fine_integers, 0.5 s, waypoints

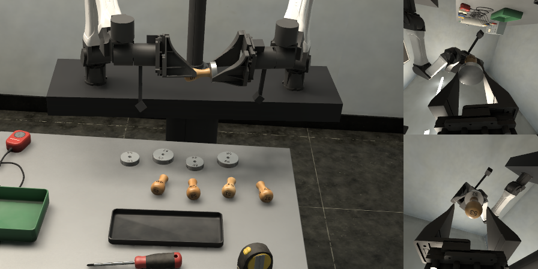R 354 -31 247, 0 100 1, -93 0 -37, 72. L 344 30 246, 12 -99 1, 97 11 -23, 52. Camera 1859 -113 1035, -84 7 -54, 4 100 5
35383,-3089,24705,-13559,9155,9330,7164,34386,3015,24582,9892,14145,-12976,5247

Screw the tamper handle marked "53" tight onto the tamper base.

35401,-3018,24894,-15642,1620,1510,7156,34179,2793,24249,1726,20488,-19886,4765
